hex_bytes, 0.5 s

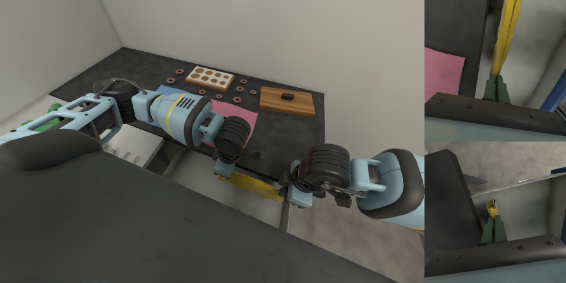R 231 476 110, 0 100 -1, -38 -1 -92, 3. L 48 476 185, 1 100 -1, -39 0 -92, 4. Base. Head 23 57. Camera 1258, 0 84 54, 100 0 0

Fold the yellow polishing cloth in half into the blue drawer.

7FE947921800800800FFF80A943918800800800F29800800800800800
